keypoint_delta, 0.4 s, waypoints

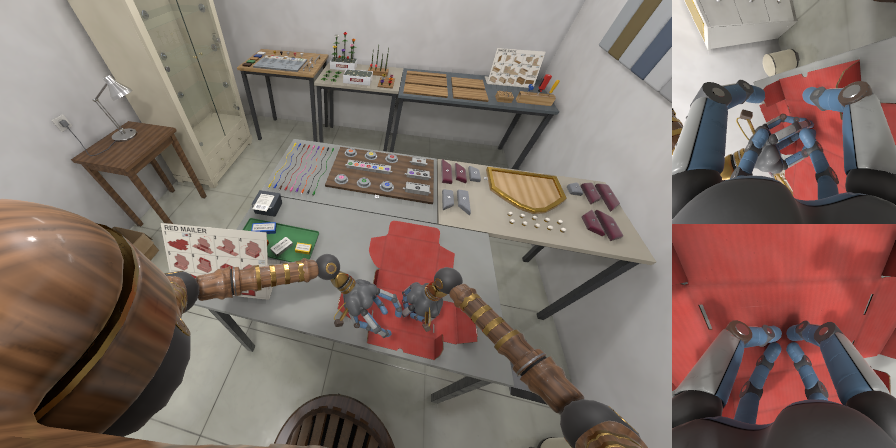R 295 1007 400, -19 98 5, -50 -14 85, 19, tips 0 -19 178, 19 0 179, 0 19 179, -19 0 178. L 167 888 318, 69 62 -38, -72 63 -28, 79, tips 0 49 179, 50 0 179, 0 -50 179, -50 0 179. Base. Camera 1030, 0 76 64, 100 0 0

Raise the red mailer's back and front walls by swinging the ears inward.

R500512499507502486490497511t500485507i500500500m500500500r481506508 L500505474484501495484503465t500499500i500500500m500501500r500500500 B500500500
